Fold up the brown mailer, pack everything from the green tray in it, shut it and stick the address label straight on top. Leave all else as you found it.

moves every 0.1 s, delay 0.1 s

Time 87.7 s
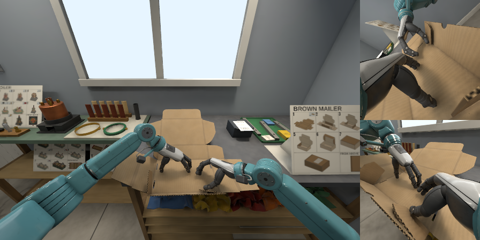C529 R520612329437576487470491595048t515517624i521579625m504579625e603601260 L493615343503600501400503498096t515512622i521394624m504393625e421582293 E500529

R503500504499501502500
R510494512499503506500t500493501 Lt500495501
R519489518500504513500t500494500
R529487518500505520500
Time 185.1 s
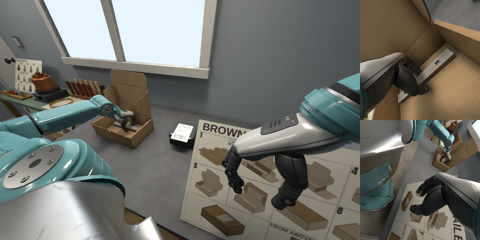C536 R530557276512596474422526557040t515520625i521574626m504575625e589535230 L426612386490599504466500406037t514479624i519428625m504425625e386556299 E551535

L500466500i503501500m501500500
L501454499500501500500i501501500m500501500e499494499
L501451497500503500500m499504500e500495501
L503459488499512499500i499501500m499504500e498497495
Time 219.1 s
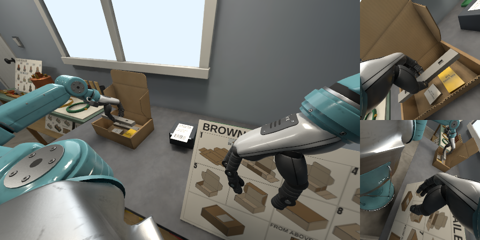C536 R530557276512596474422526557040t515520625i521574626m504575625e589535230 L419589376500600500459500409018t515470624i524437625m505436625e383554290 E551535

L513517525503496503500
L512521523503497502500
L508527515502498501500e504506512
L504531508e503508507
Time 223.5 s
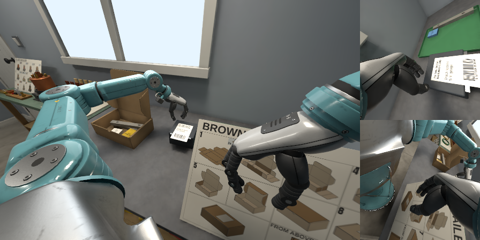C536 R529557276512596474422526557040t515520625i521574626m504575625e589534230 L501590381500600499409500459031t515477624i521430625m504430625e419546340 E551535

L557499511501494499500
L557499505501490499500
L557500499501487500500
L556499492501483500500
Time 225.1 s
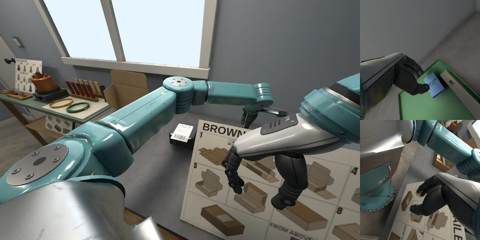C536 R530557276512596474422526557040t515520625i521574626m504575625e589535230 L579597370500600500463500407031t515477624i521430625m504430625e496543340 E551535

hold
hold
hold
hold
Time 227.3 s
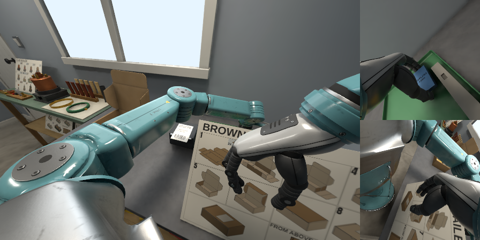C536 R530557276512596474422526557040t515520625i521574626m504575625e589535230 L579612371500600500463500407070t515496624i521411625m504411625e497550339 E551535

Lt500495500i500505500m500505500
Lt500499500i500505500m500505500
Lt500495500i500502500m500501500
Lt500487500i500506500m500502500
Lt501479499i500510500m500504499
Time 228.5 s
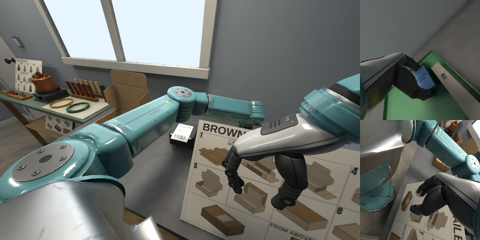C536 R530557276512596474422526557040t515520625i521574626m504575625e589535230 L579611371500600500463500407065t515493624i521414625m504413625e497549339 E551535

L499452500500501500500
L496453499500504500500e491474504
L486463500500513500500
L475476500500523501500
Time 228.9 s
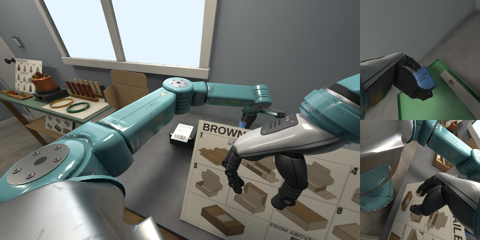C536 R530557276512596474422526557040t515520625i521574626m504575625e589535230 L578592370501600500459501409065t515493624i521414625m504413625e491540342 E551535

L466486500500530500500
L461491499500534500500
L457493498499536500500
L453495497499535500500
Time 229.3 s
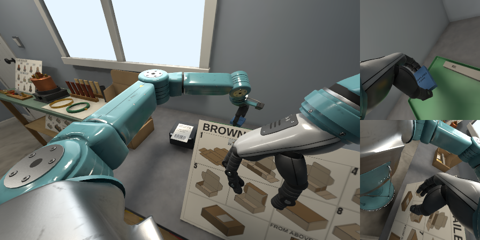C536 R530557276512596474422526557040t515520625i521574626m504575625e589535230 L563587370500600501424501435065t515493624i521414625m504413625e468540350 E551535

L447497495500532500500
L443498494500528500500e442506499
L442500493499522501500e444504494
L442502492499518501500
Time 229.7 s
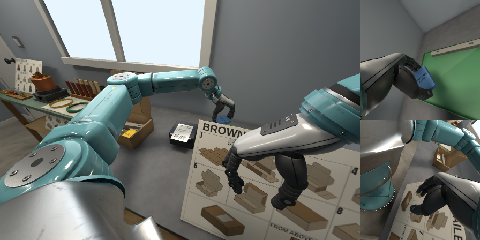C536 R530557276512596474422526557040t515520625i521574626m504575625e589535230 L541585368501600501404501473065t515493624i521414625m504413625e443542349 E551535

L442503491499515501500
L442504491499513500500
L442503491499513500500
L442503491499513501500
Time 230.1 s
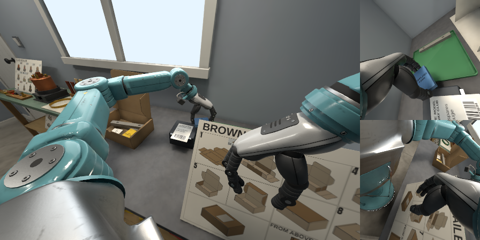C536 R530557276512596474422526557040t515520625i521574626m504575625e589535230 L517586364501600501400501494065t515493624i521414625m504413625e422546342 E551535

L442503491499513501500
L442504491499513501500
L441504491499512501500
L441503491499512501500e468508470
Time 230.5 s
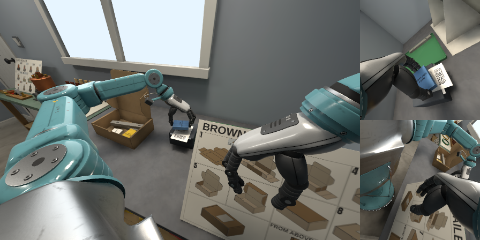C536 R530557276512596474422526557040t515520625i521574626m504575625e589535230 L493587360501600501401501513065t515493624i521414625m504413625e405548330 E551535

L442503491499513501500e472511470
L442503491500513501500
L442503493500512501500
L441503496499511501500
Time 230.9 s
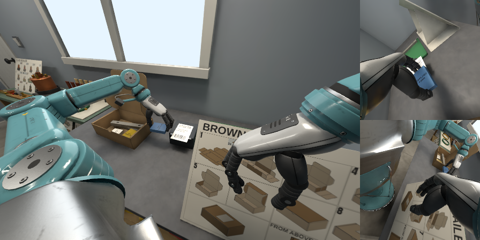C536 R530557276512596474422526557040t515520625i521574626m504575625e589535230 L469588356501600501405501530065t515493624i521414625m504413625e394552317 E551535

L442502504499509501500
L443501513499507501500
L446501522e500501500
L450501527e504502507
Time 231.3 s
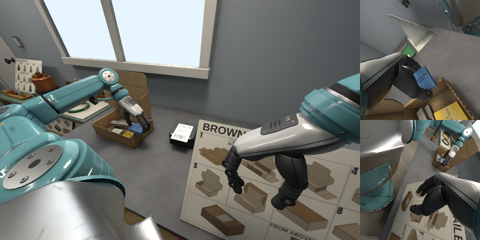C536 R530557276512596474422526557040t515520625i521574626m504575625e589535230 L445589359501600500409501541065t515493624i521414625m504413625e391552312 E551535

L461505524e505499509
L472513518
L484527510
L493537504
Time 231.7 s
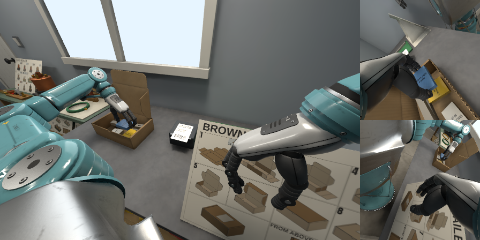C536 R530557276512596474422526557040t515520625i521574626m504575625e589535230 L430593367501600499409501542065t515493624i521414625m504414625e392552314 E551535

L498534501
L499525500
L500513500
hold
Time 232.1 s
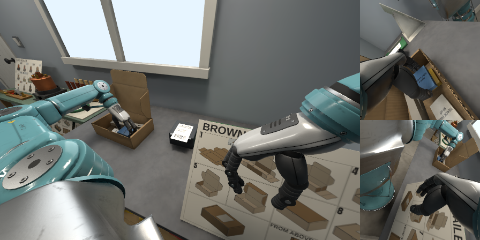C536 R530557276512596474422526557040t515520625i521574626m504575625e589535230 L429605368500600499409501542065t515493624i521414625m504414625e393553314 E551535

Lt500480499
hold
hold
Lt500490500i500506500m500504500
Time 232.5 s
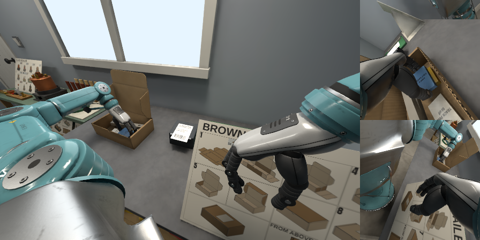C536 R530557276512596474422526557040t515520625i521574626m504575625e589535230 L429606368500600500409500542065t515494624i521414625m504413625e392553314 E551535

L500500500500501500500t501500500i500499500m500501500
Lt501501500m500499500
Lt500501500i500498500m500498500
Lt500501500i500498500m500497500
Lt500502500i500497500m500497500
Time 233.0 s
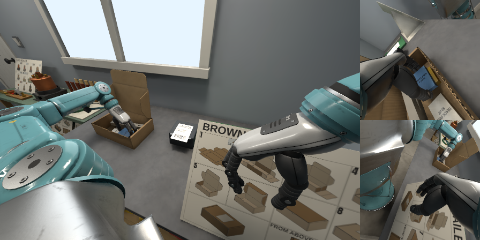C536 R530557276512596474422526557040t515520625i521574626m504575625e589535230 L429606368500600500409500542070t515496624i521412625m504411625e393553314 E551535

Lt500505500i500495500m500495500
Lt500504500
Lt500502500
hold
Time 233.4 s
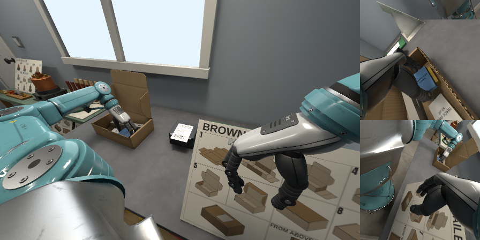C536 R530557276512596474422526557040t515520625i521574626m504575625e589535230 L429606368500600500409500542078t515500624i521407625m504407625e393553314 E551535

L500490500
L500474500
L502461500500497500500
L507457499500493500500e499498499
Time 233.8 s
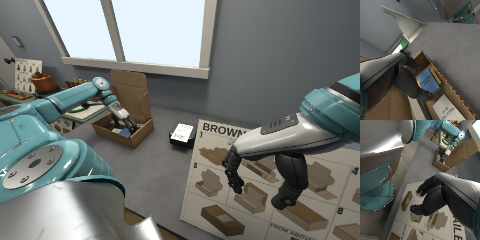C536 R530557276512596474422526557040t515520625i521574626m504575625e589535230 L430596368500600500409500541078t515500624i521407625m504407625e392552314 E551535

L519461498500486500500
L534469497500478500500
L546478496500478500500
L554486496500486500500
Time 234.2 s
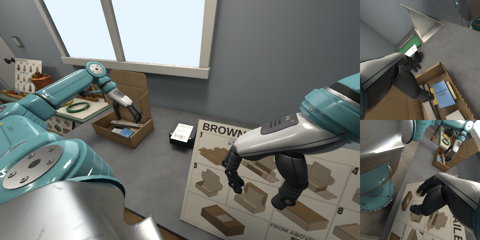C536 R530557276512596474422526557040t515520625i521574626m504575625e589535230 L442582367500600500401500516078t515500624i521407625m504407625e391551312 E551535

L558493496
L559497495499501499500
L558498495500505499500
L558499495500506499500
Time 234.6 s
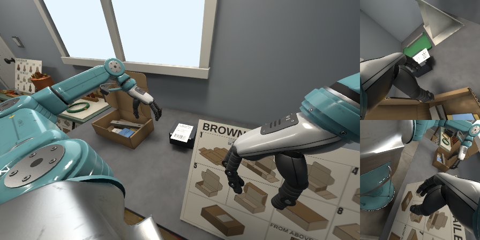C536 R530557276512596474422526557040t515520625i521574626m504575625e589535230 L466580365499600500401499514078t515500624i521407625m504406625e397549321 E551535

L558499495500506499500
L558499495500506499500
L558498495500506499500
L558498496500506499500
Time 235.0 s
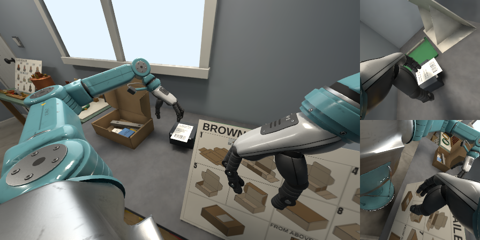C536 R530557276512596474422526557040t515520625i521574626m504575625e589535230 L491580363500600499403500523078t515500624i521407625m504406625e410546334 E551535

L558498495501506499500
L558499495501505499500
L557499495500505500500e547492522
L557499495500506500500
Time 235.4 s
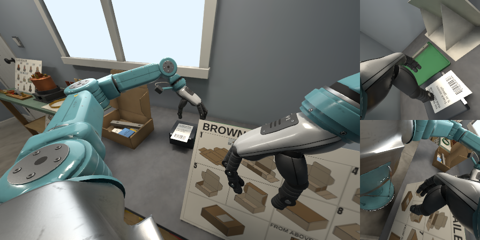C536 R530557276512596474422526557040t515520625i521574626m504575625e589535230 L515579361500600499405500531078t515500624i521407625m504406625e429544345 E551535

L558498495501506499500
L558500494500505499500
L557501493500504499500
L556503490501503500500e553496503
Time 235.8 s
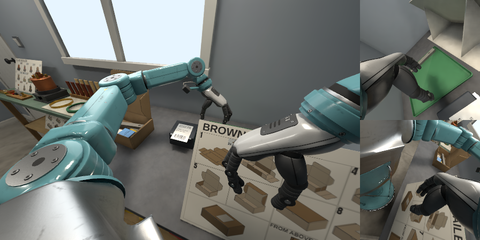C536 R530557276512596474422526557040t515520625i521574626m504575625e589535230 L540579359500600499408500538078t515500624i521407625m504406625e452543350 E551535

L555507486e550496499
L554510483e548498496
L552513480500498499500e544502493
L551516478500496499500e542504491
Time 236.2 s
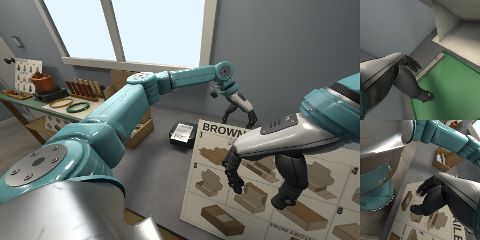C536 R530557276512596474422526557040t515520625i521574626m504575625e589535230 L563583352499600500408500539078t515500624i521407625m504406625e473542349 E551535

L547517477500496499500e540504489
L543519478500496499500
L533521484501497499500
L518527491
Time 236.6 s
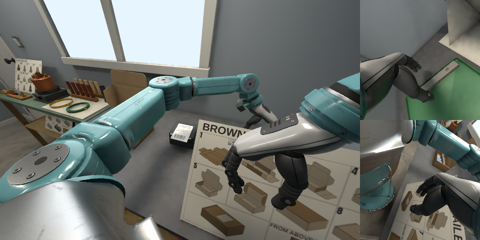C536 R530557276512596474422526557040t515520625i521574626m504575625e589535230 L581591343500600500406500534078t515500624i521407625m504406625e488544344 E551535

L507524497500499500500
L502513500
hold
hold
